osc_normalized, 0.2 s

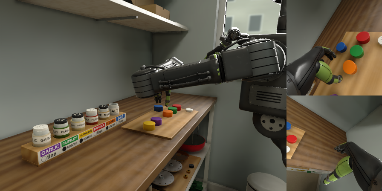R 453 -369 255, 0 -1 -100, 100 0 0, 96, tips 15 -12 123, 21 106 124, 4 106 125, -13 107 122, -28 104 102. L 516 22 86, 1 1 -100, -95 30 -1, 62, tips 15 -8 124, 24 -85 125, 6 -85 126, -10 -40 66, -22 -39 60. Base. Camera -132 811 333, 69 -69 -21, -70 -71 2

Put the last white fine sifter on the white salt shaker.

[0.000, 0.000, 0.000, 0.000, 0.000, 0.000, -1.00, 0.000, 0.000, 0.000, 0.000, 0.000, 0.000, 0.000, 0.000, 0.000, 0.000, 0.000, 0.000, 0.000, 0.000, 0.000, -0.069, -0.270, -0.039, -0.009, -0.004, -0.020, -0.30, 0.000, 0.000, 0.000, 0.000, 0.000, 0.000, 0.000, 0.000, 0.000, 0.000, 0.000, 0.000, 0.000, 0.000, 0.000, 0.000, 0.000, 0.000]
